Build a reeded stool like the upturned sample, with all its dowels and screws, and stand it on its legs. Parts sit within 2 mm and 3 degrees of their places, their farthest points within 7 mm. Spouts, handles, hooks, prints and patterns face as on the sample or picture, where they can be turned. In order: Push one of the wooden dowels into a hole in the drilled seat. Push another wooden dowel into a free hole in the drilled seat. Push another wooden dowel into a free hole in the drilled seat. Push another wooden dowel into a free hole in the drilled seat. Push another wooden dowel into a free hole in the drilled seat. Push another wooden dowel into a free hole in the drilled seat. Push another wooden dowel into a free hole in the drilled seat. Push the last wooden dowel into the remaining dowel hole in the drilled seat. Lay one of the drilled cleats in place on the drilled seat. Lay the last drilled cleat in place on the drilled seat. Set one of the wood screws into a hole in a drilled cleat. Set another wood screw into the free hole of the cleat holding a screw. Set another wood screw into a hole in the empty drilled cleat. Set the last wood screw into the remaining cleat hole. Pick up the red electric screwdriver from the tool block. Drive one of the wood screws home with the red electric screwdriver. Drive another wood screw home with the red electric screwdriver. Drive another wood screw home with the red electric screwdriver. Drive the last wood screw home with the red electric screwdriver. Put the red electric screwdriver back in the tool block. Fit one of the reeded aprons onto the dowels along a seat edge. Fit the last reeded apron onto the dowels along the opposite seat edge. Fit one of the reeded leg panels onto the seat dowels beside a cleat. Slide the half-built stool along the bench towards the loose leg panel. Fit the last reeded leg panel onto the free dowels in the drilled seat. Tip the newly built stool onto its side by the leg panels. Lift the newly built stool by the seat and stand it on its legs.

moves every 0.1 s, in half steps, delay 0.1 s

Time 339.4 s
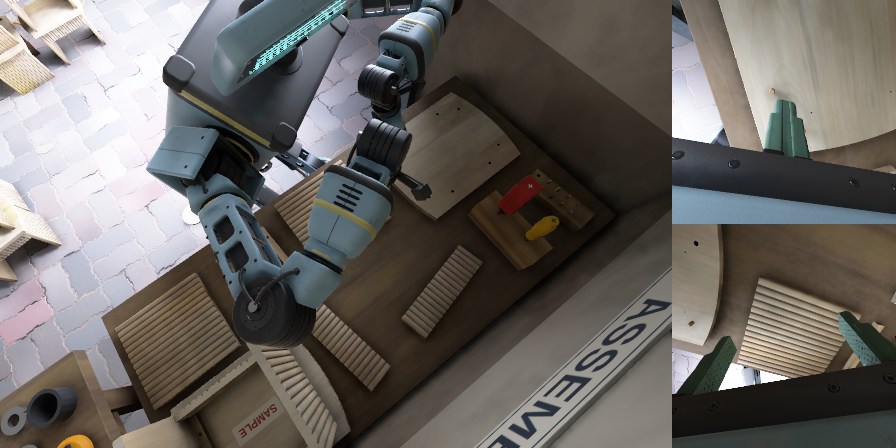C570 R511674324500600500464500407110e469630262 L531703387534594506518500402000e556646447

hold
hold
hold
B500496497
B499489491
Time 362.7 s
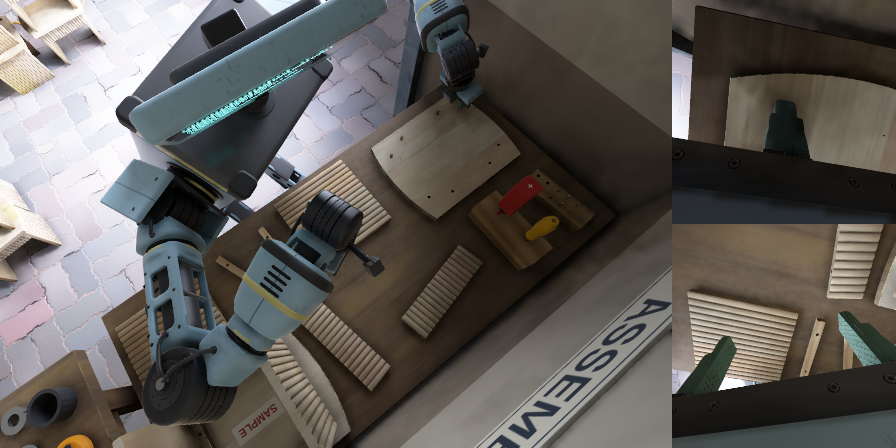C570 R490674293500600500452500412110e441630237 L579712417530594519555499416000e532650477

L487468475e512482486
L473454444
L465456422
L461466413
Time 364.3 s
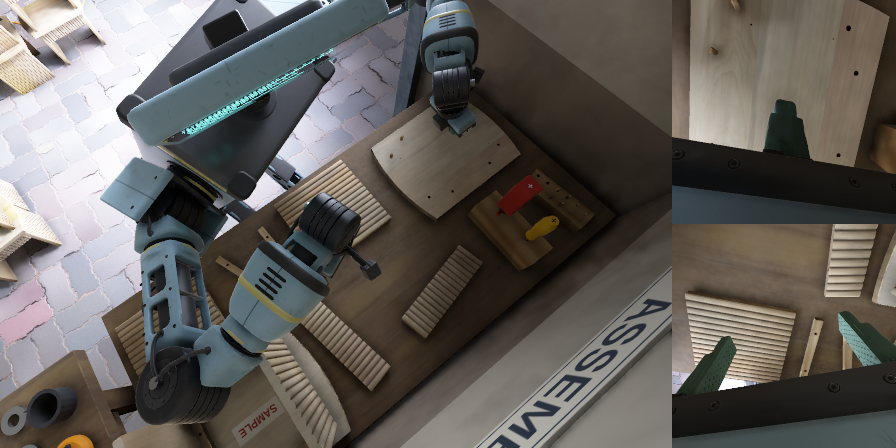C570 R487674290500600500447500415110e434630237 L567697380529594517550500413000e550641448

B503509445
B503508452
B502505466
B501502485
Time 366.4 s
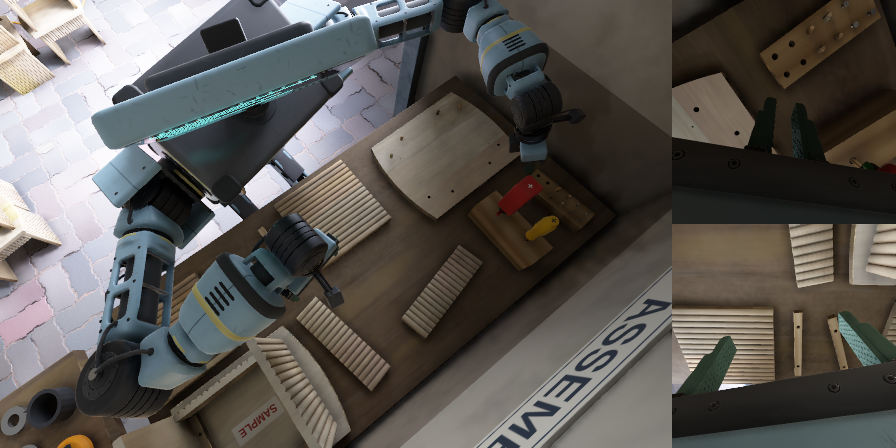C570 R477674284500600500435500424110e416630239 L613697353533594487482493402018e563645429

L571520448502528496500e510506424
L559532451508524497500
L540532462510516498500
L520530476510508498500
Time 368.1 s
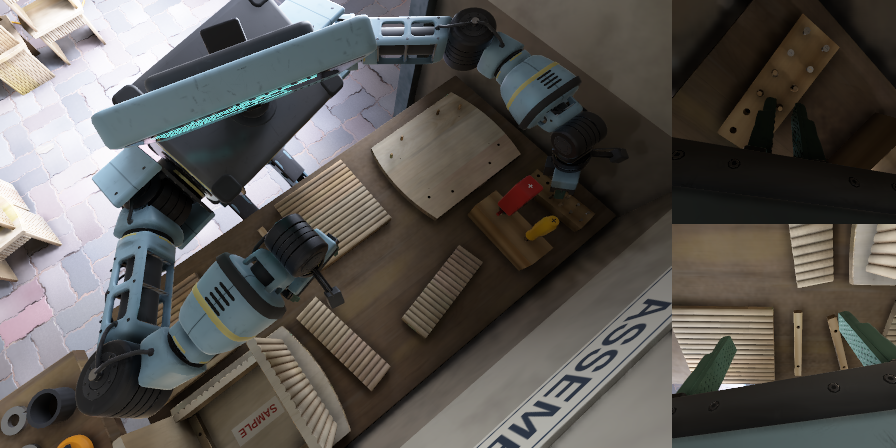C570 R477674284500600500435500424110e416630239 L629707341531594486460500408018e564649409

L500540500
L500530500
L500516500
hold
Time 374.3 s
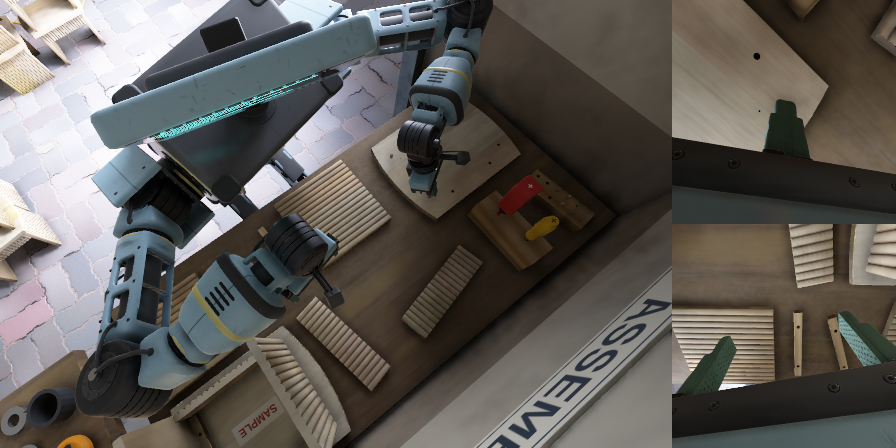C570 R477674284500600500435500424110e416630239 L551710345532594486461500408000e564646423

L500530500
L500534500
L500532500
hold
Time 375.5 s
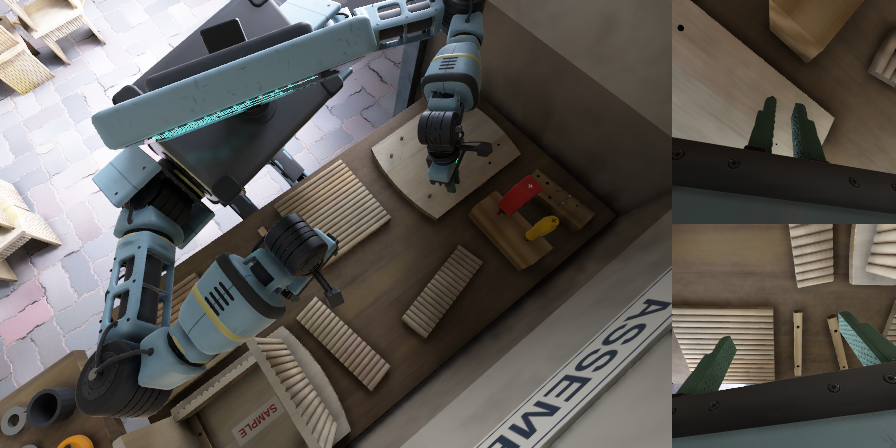C570 R477674284500600500435500424110e416630239 L569703348538591482452503412018e562644433

L603472518500514486500
L601472519500512486500
L601472519500512486500
L603476518501510487500e493494517
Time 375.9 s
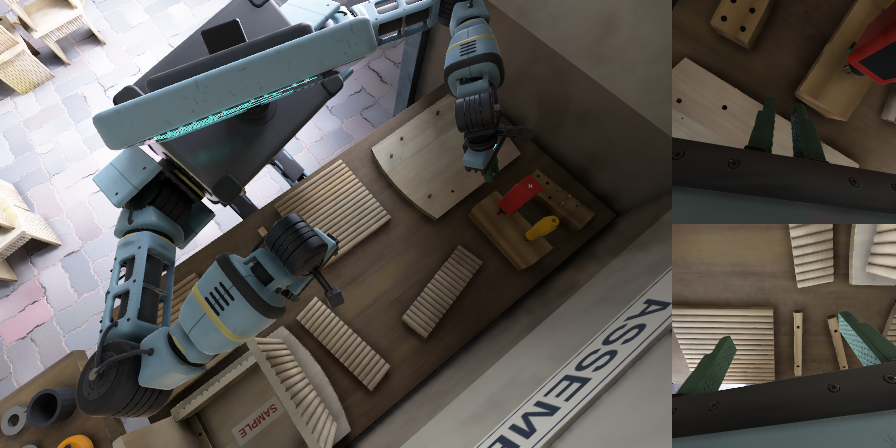C570 R477674284500600500435500424110e416630239 L591697351545586478444508417018e560644441

L603478518502508489500
L602482516503506493500
L600492513503502500500
L593512500502498510500
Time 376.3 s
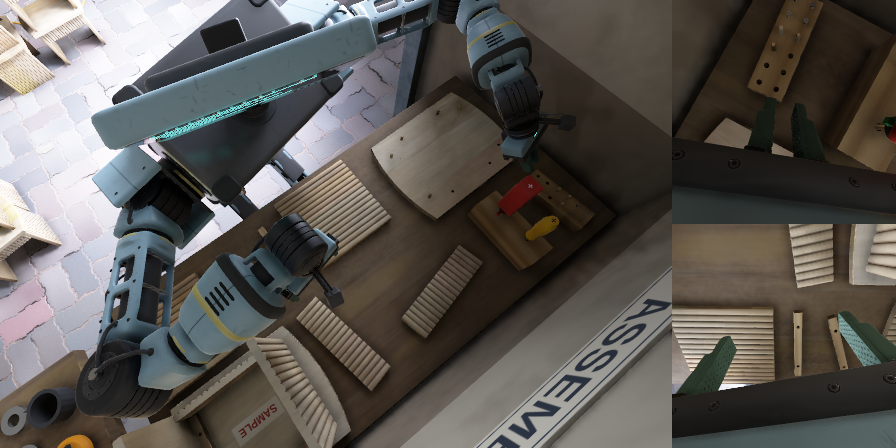C570 R477674284500600500435500424110e416630239 L614694355547585477441511420018e560644439

L583532486504496519500
L570544471504500524500
L557546463502504523500
L545540466500504517500e511518412
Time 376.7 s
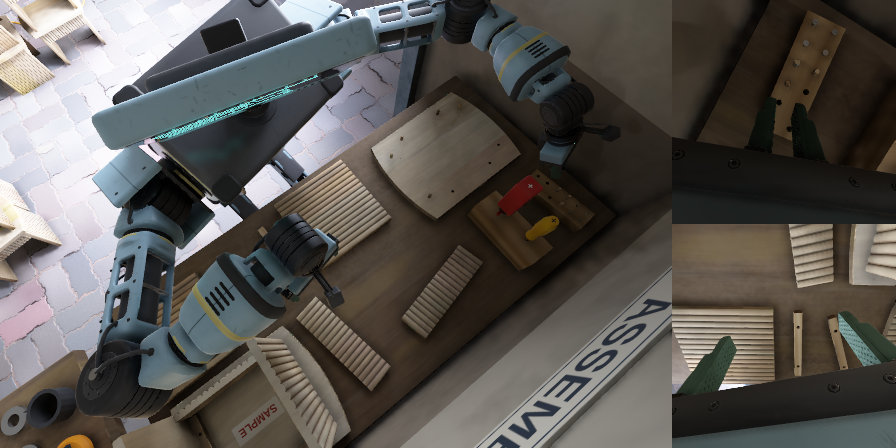C570 R477674284500600500435500424110e416630239 L630701349533592479440504420018e564647422

L532528475499504513500e505512428
L517514486
hold
L499502498500500500500
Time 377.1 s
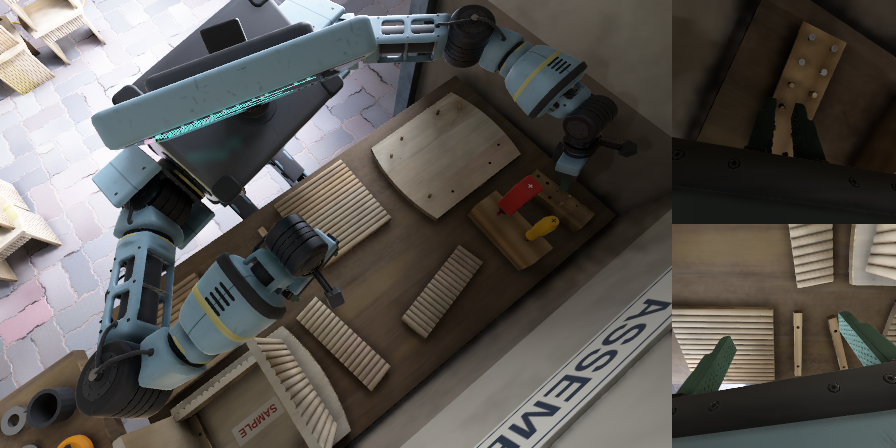C570 R477674284500600500435500424110e416630239 L634705346527594479438500421018e564649412

hold
hold
L500514500
L500532500
L499538498
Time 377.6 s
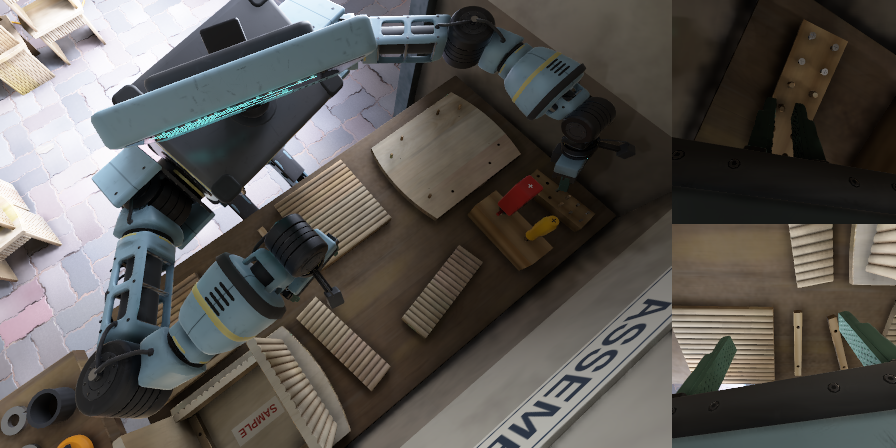C570 R477674284500600500435500424110e416630239 L634709346527594479438500421018e565650412

L499534498
L500520500
hold
L500500500
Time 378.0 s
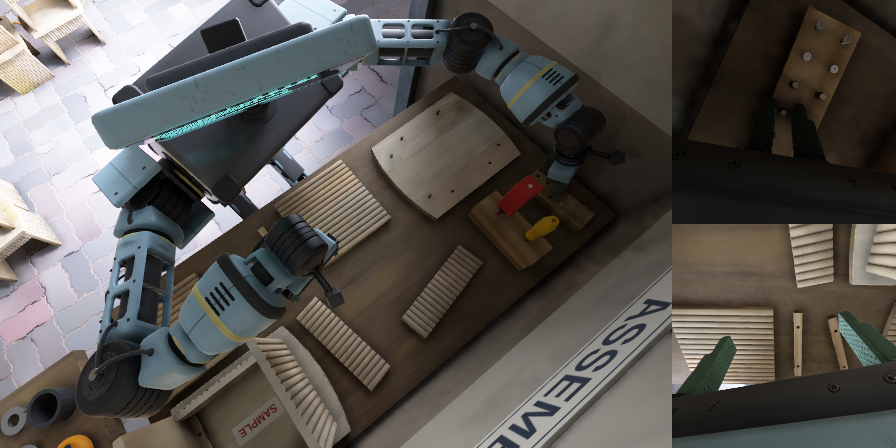C570 R477674284500600500435500424110e416630239 L634713346527594479438500421018e565653412

L500500500500502500482
hold
hold
hold
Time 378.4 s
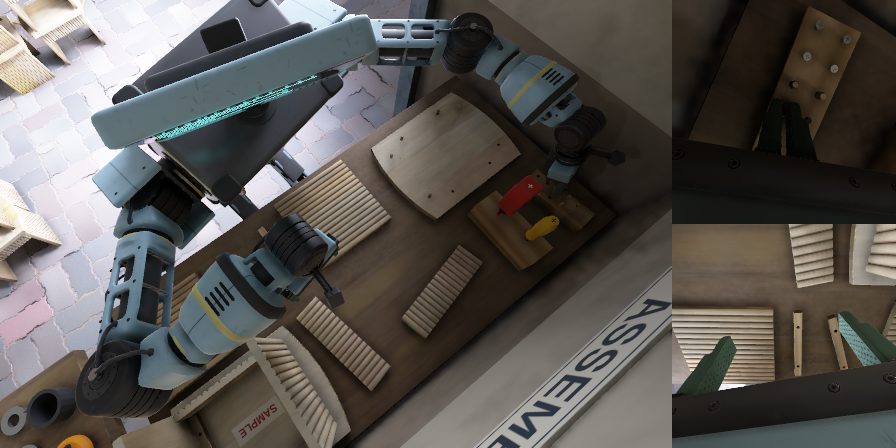C570 R477674284500600500435500424110e416630239 L634713346527594478437500422006e565653412

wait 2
L500478500
L498456501500498500500
L489442512500492500500
L480440527500484500500e498462543
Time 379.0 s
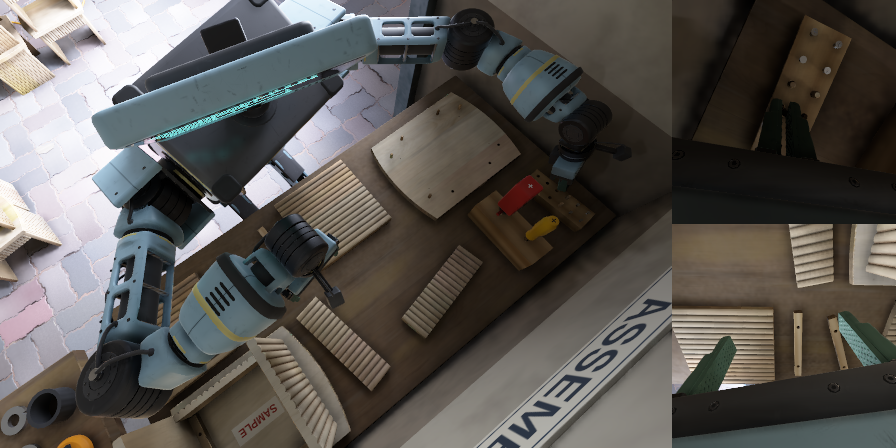C570 R477674284500600500435500424110e416630239 L633706347527594479440500420006e565649414

L466444546501476502500
L455452558501468502500
L452466563500464500500
L450478562500464500500
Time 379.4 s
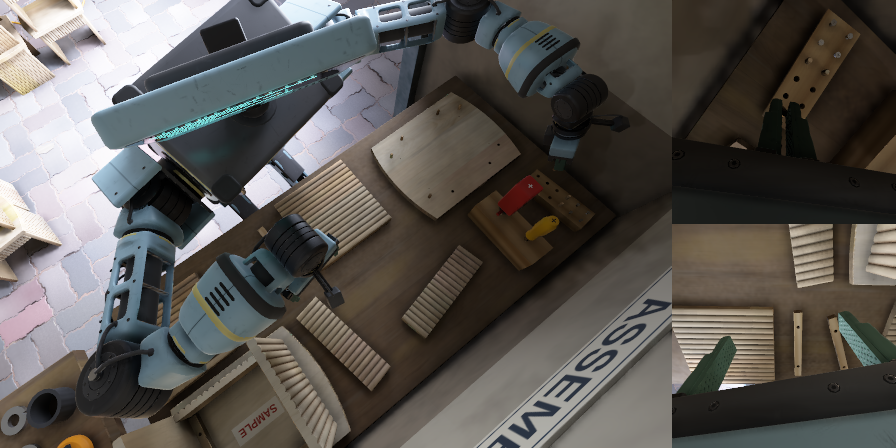C570 R477674284500600500435500424110e416630239 L624695358532594486459500409006e563643430

L450490562500464503500
L452502563500464503500e483498559
L452518563501464502500e480500558
L452532563501464502500
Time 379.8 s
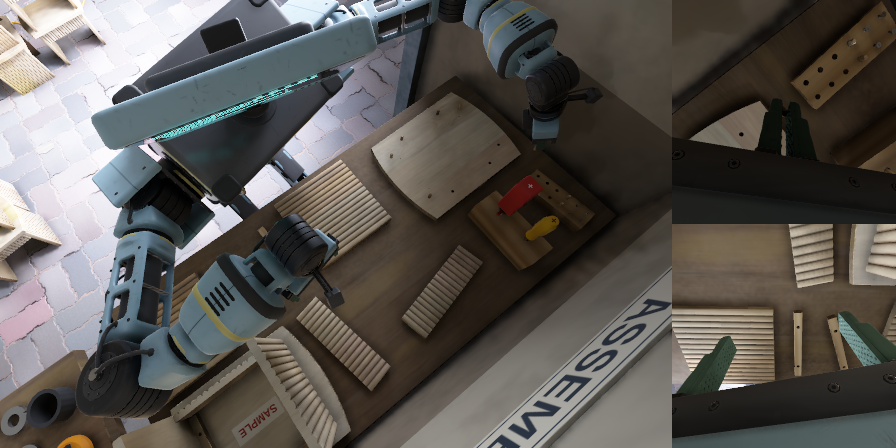C570 R477674284500600500435500424110e416630239 L614695372534594495485500401006e559642443

L454542559500466503500
L457548554500470503500
L468542542500476500500
L478530528500484500500
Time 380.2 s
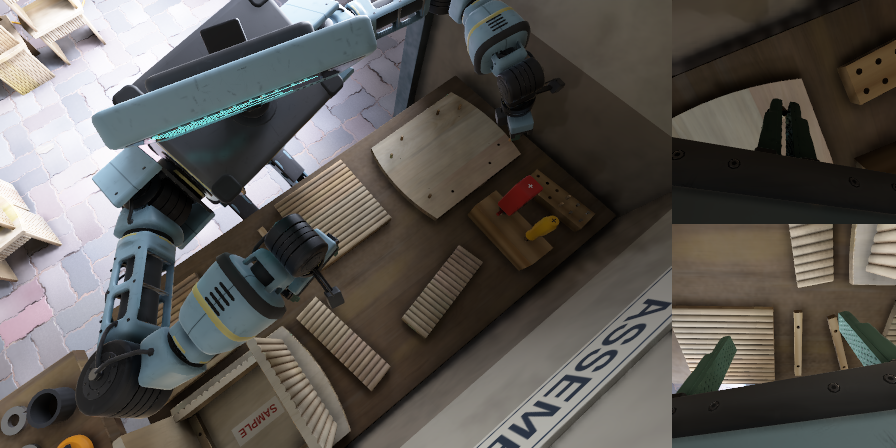C570 R477674284500600500435500424110e416630239 L605704384534594502507500400006e555647453

L488516514500492500500
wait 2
L500500500
L500502500
L500510500
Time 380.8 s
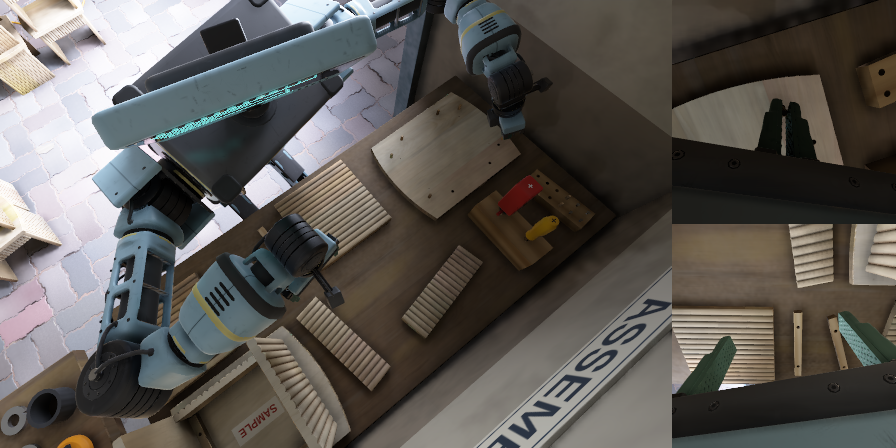C570 R477674284500600500435500424110e416630239 L603706385534594504511500401006e554647454

L500518497501498502500
L499520496
L499516496
L500514497
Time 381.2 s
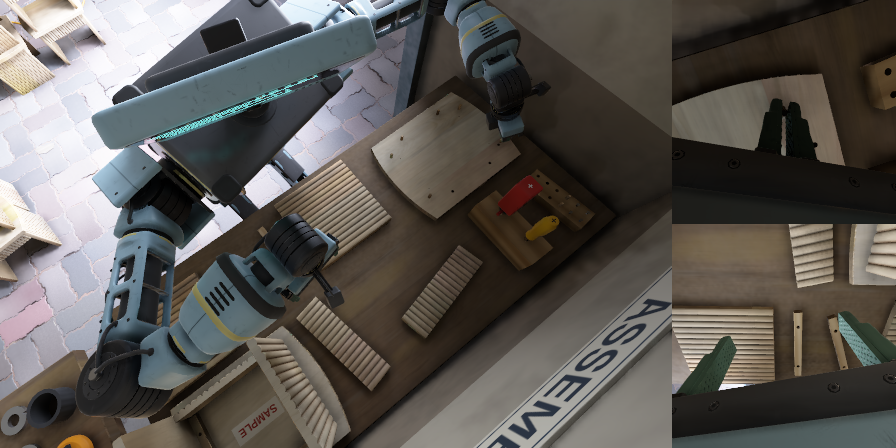C570 R477674284500600500435500424110e416630239 L603710385533594504512501401006e555648453

L502514499
L500514500
L500512500
L501510502
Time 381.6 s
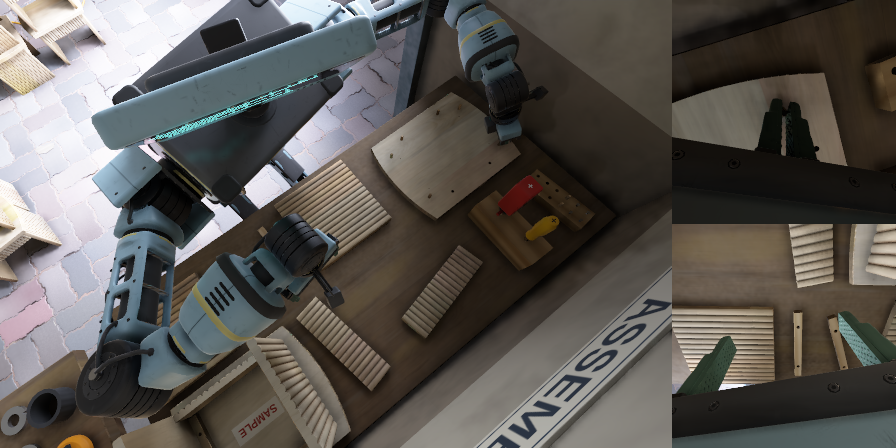C570 R477674284500600500435500424110e416630239 L603712385534594504512500401007e555649453

hold
hold
hold
L501502502500500500510
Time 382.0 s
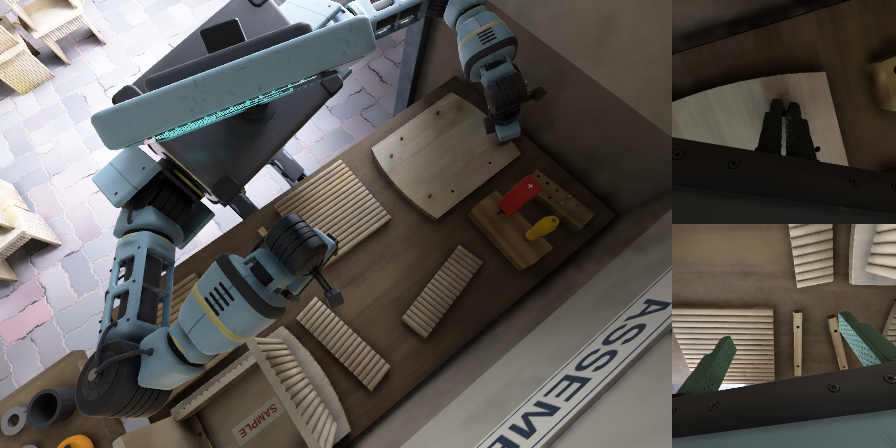C570 R477674284500600500435500424110e416630239 L603713385534594504512500401006e555649453

L501498502500500500507
L503488500
L500480500
L499480498
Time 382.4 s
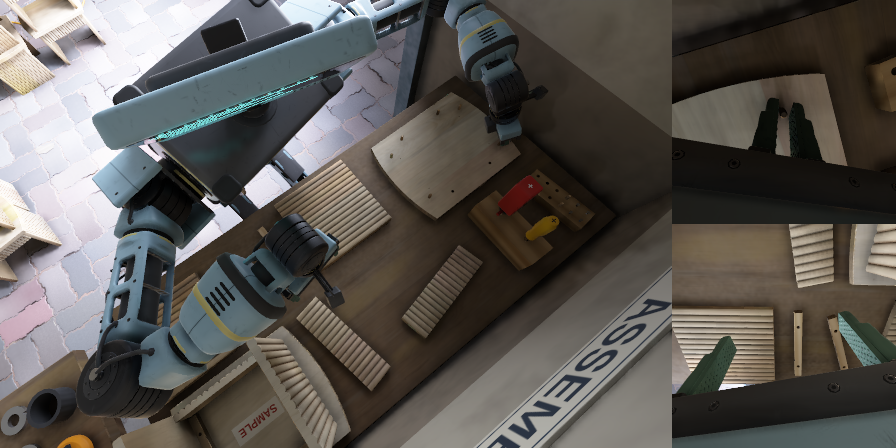C570 R477674284500600500435500424110e416630239 L604711385534594504512500401013e555649453

L500484500e500490500
hold
L500496500
hold
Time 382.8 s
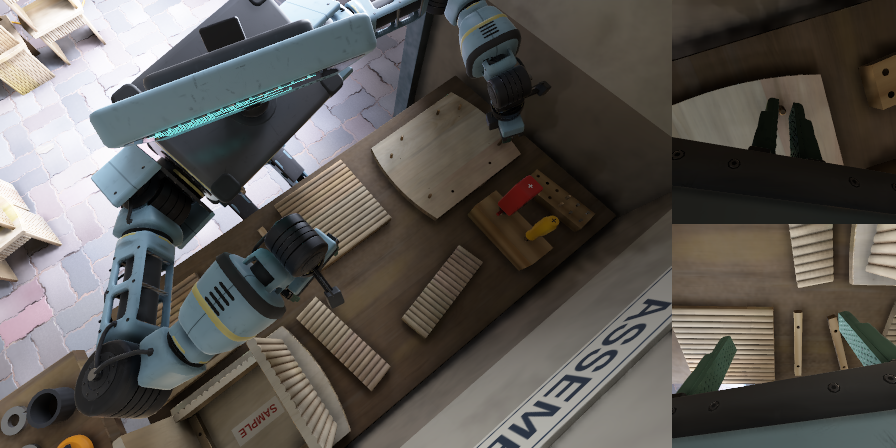C570 R477674284500600500435500424110e416630239 L603709385534594504512500401013e555647453

L500500500500500500487
hold
L500500500
hold
L500502500
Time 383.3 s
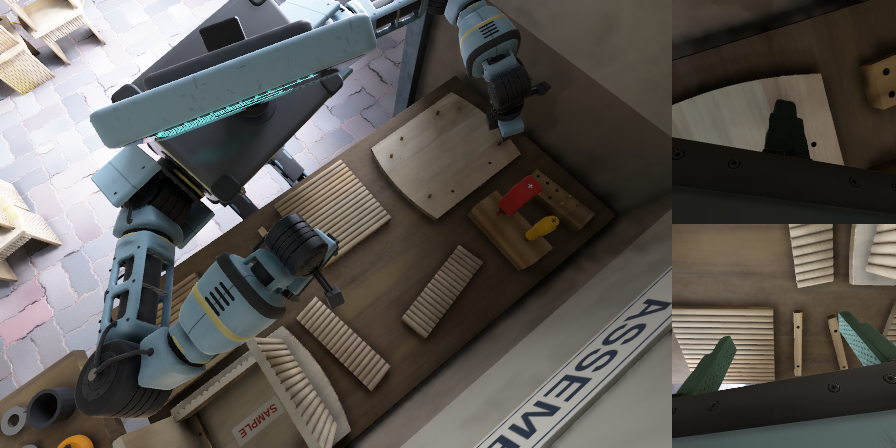C570 R477674284500600500435500424110e416630239 L603709385534594504512500401000e555647453

L500510500
L500520500
L500526500
L500530500
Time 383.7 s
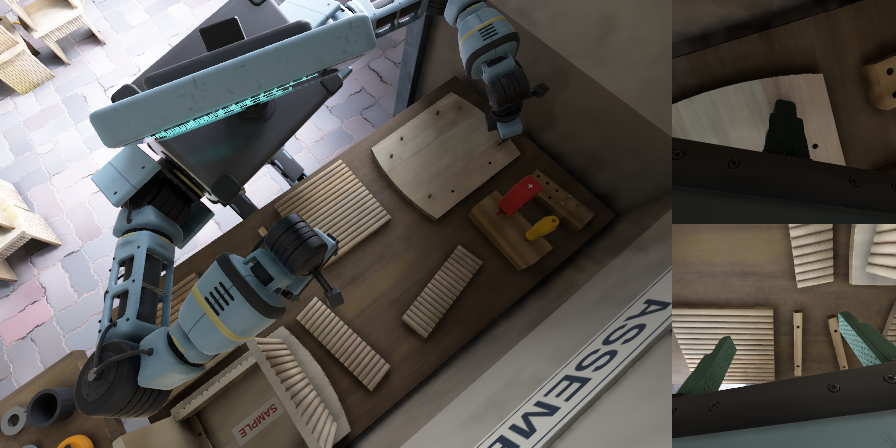C570 R477674284500600500435500424110e416629239 L603711385534594504512500401000e555648453

L500536500
L500540500
L501538502
hold
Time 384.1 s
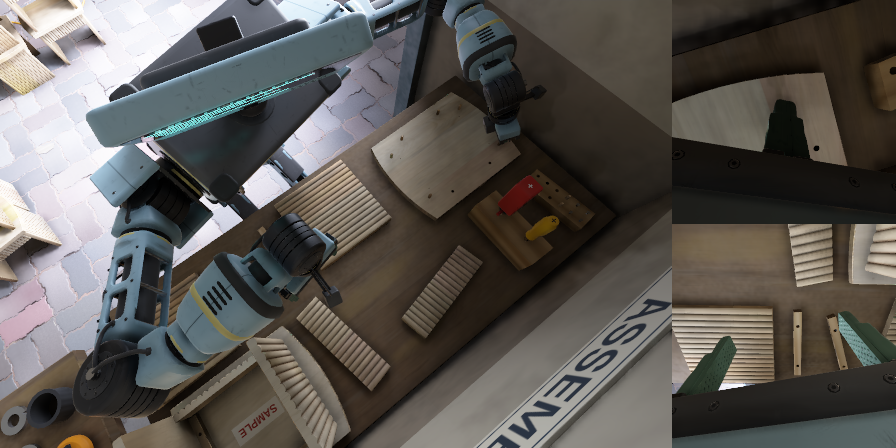C570 R476674284500600500435500424110e416630239 L603712385536593504512500401000e555649453

hold
L501518502
L503496500501502504518
L515468487500506503500
Re500502500 L527444469500510500500e512476472
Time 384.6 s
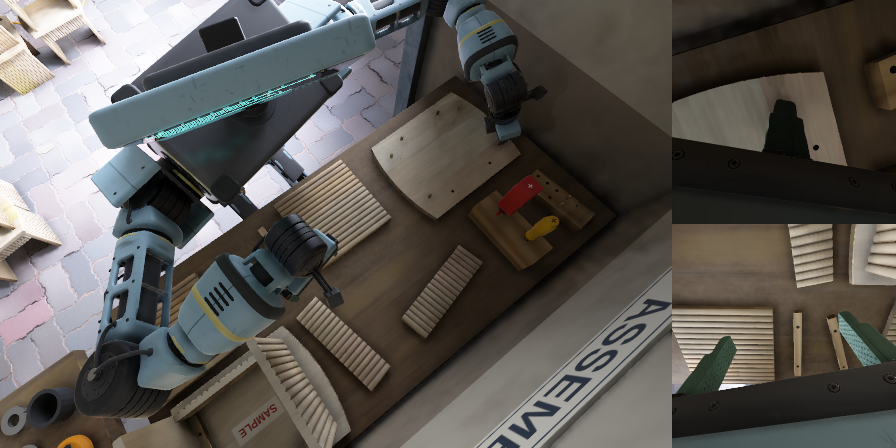C570 R477674284500600500435500424110e416630239 L604711384534594504511500401012e556648452

L538438449500516500500
L548444439500520500500
L558456433500524500500
L560468429500526500500
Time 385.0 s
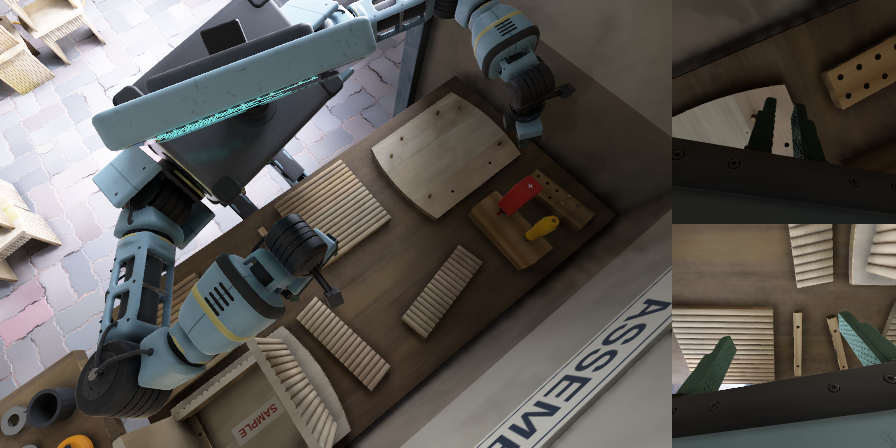C570 R477674284500600500435500424110e416630239 L613698373534594499498500400018e560643440

L559484424500526500500e520488417
L561498423502526499500e517492410
L562514425500526497500
L560528429499524498500
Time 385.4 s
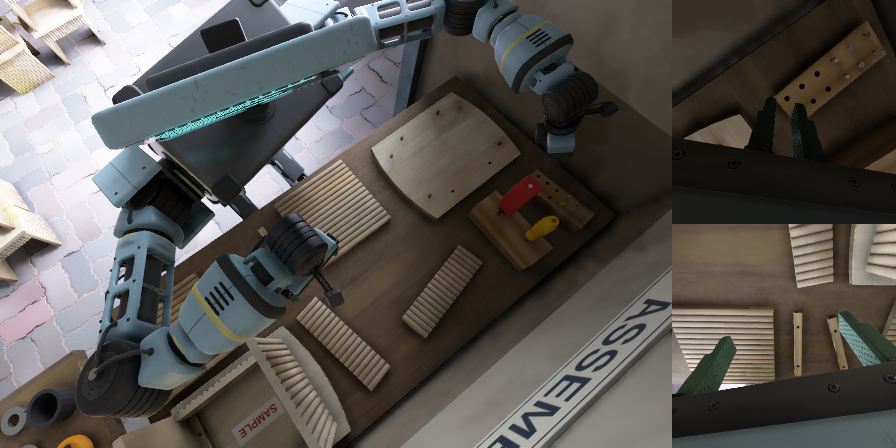C570 R477674284500600500435500424110e416630239 L626695356533594493478501402018e564642421

L554540438499522498500
L547542445499520498500
L534536459500514500500
L522526472502508499500
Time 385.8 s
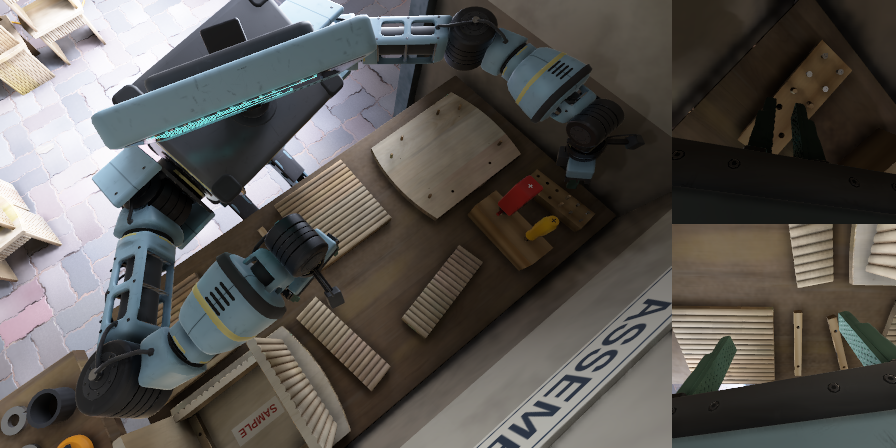C570 R477674284500600500435499424110e416630239 L637703343531594487463500407018e563649401

L511514488500504497500
L505506497499502498500
hold
hold
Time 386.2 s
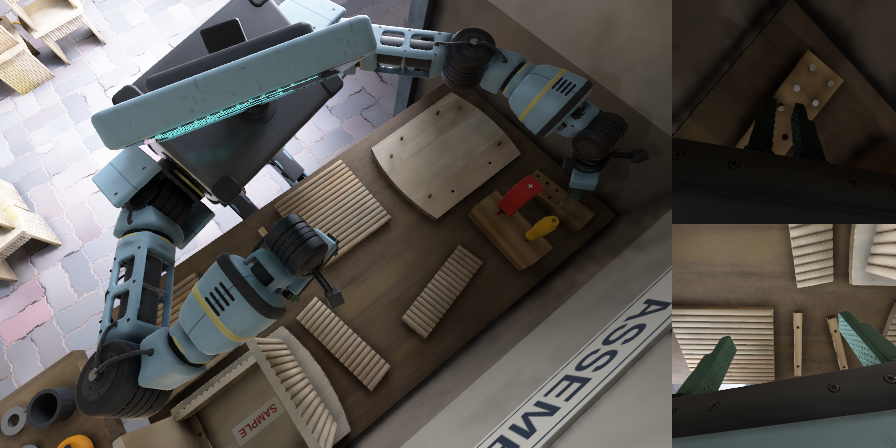C570 R477674284500600500435500424110e416630239 L639706340531594487460500408018e563650397

L500516500
L503534500
L503538500
L500530500
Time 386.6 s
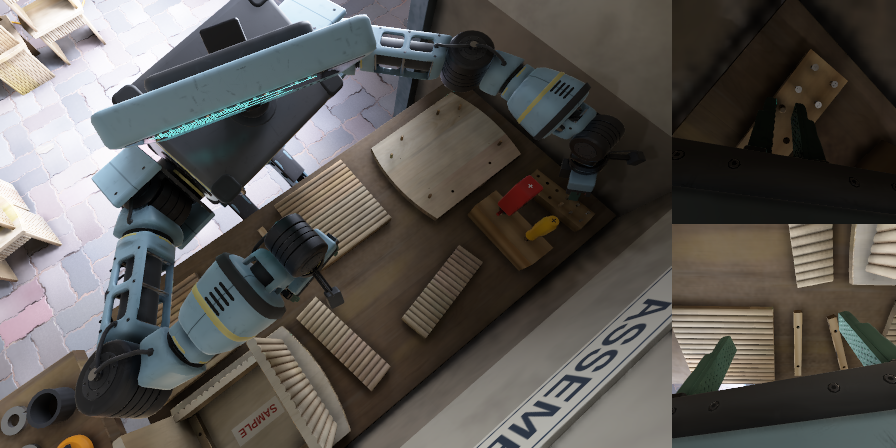C570 R477674284500600500435500424110e416630239 L639710340531594487460500408018e563653396

L500516500
hold
hold
L500500500500500500482
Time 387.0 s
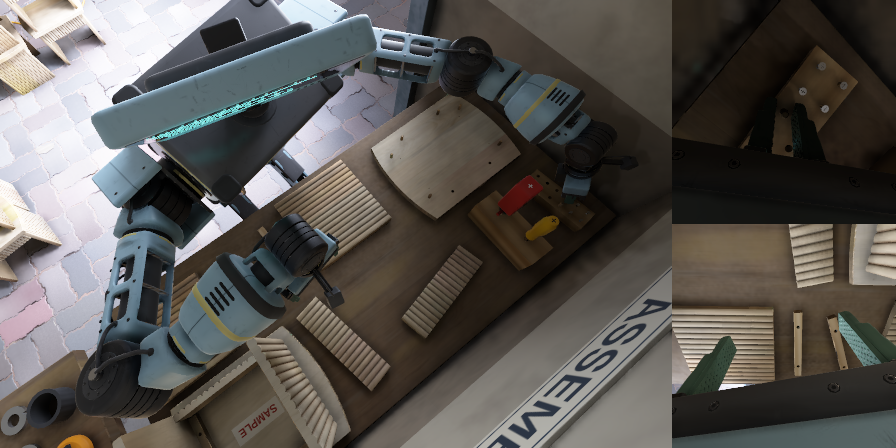C570 R477674284500600500435500424110e416630239 L639713340531594486460500408018e563654396

hold
hold
hold
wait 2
L500478500
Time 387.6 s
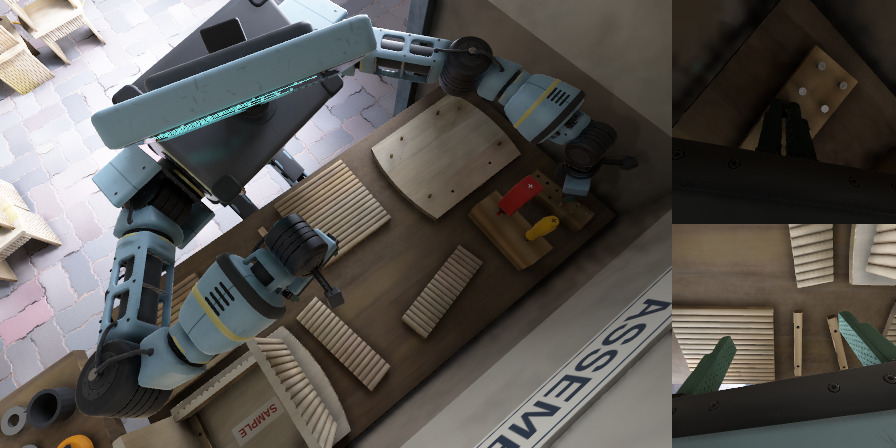C570 R477674284500600500435500424110e416630239 L639713340531594486460500408006e563654396

L497454502
L481440511500496500500e507458541
L464442523500494500500
L445450536500492500500
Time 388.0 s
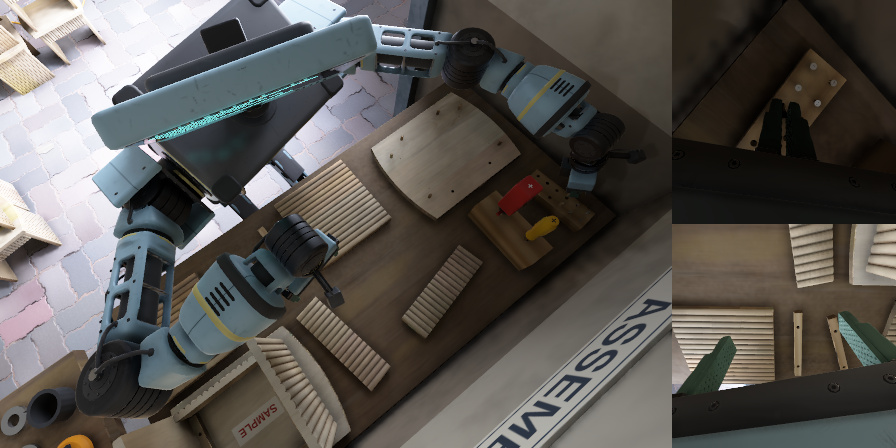C570 R477674284500600500435500424110e416630239 L637704342532594487462500408006e564647405

L431460544500488500500
L421472551500486503500
Re500500500 L413484557500486503500e489482596
L410500560501486502500e484492592
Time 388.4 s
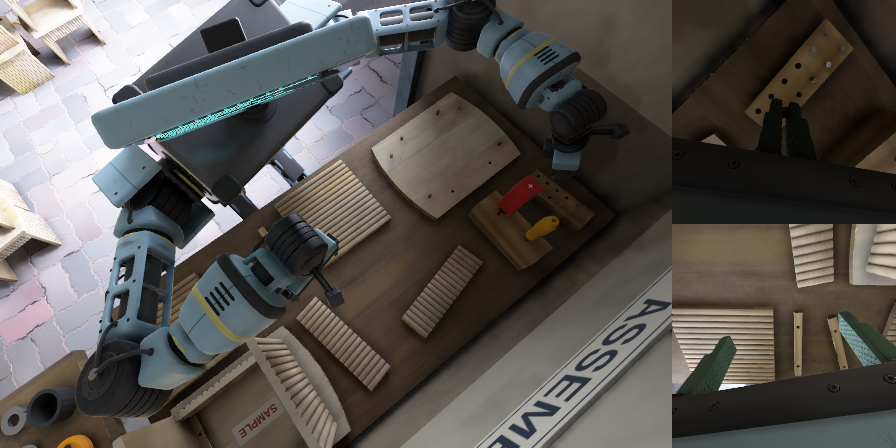C570 R477674284500600500435500424110e416630239 L622696352533594490470500404006e563642427

L412518559501484502500e481502581
L418534553501486502500e482510569
L424546548501488502500e483516559
L442544539500490503500
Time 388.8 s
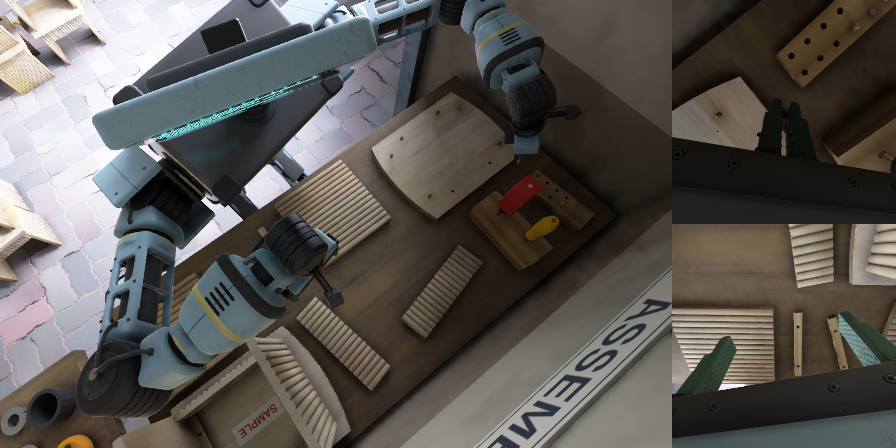C570 R477674284500600500435500424110e416630239 L603700365534594494480501402006e559644443

L458534527498492501500
L478520513500496500500
L492508506
hold
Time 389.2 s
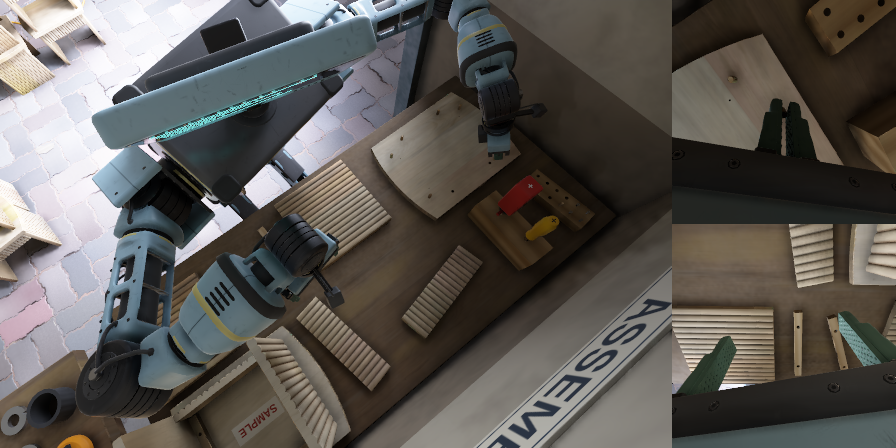C570 R477674284500600500435500424110e416630239 L595707370534594495485500401006e558646447

hold
L500514500
L500526500
L501526502
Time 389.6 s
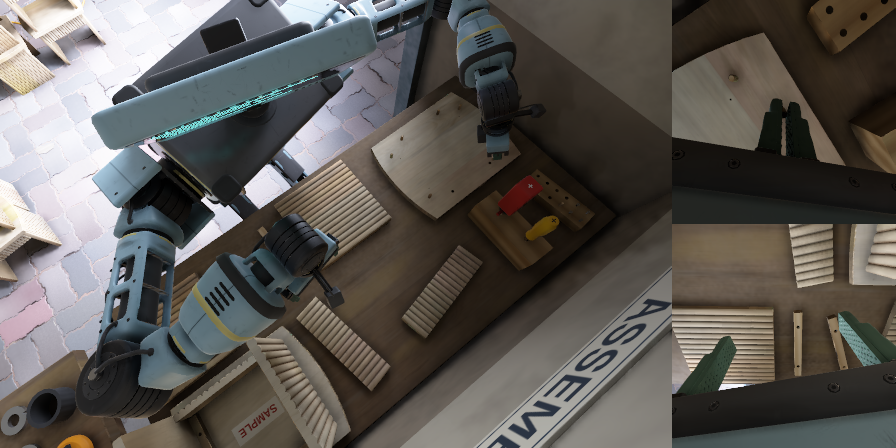C570 R477674284500600500435500424110e416630239 L595709370534594495485500401006e558647447

L501518502
L500514500
L500512500
L500508500
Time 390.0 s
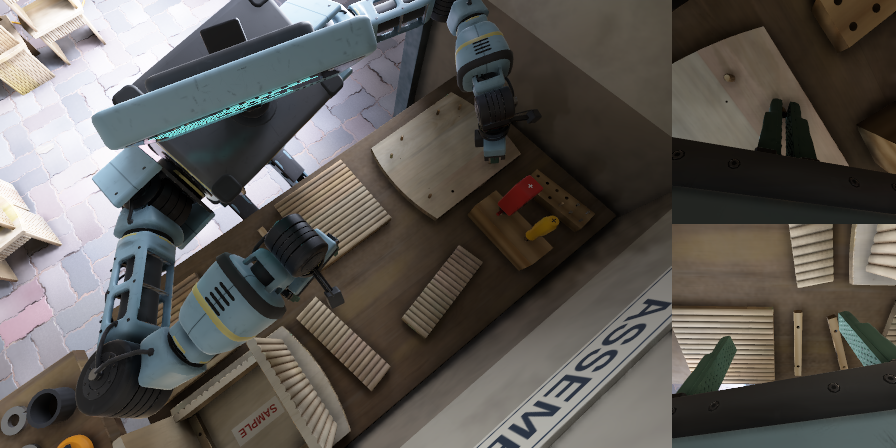C570 R477674284500600500435500424110e416630239 L595712370534594495485500401007e558648447

hold
hold
L500500500500500500510
L500496500500500500507
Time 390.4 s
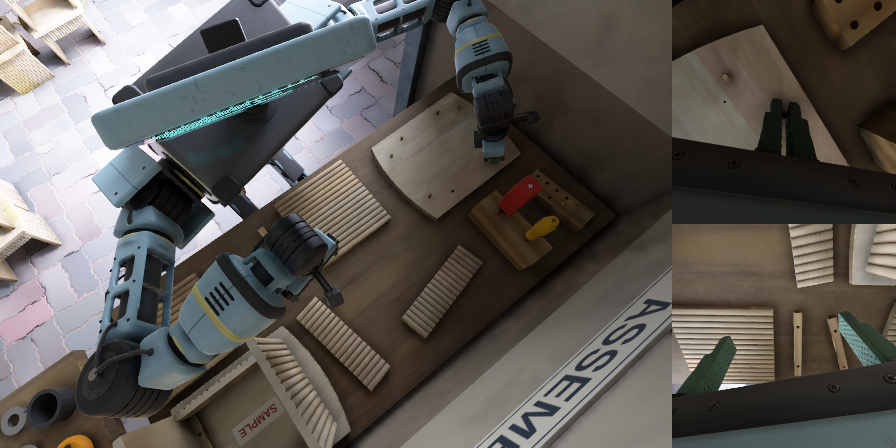C570 R477674284500600500435500424110e416630239 L595713370534594495485500401009e558648447

L500486500
L500480500
L500480500
L500484500
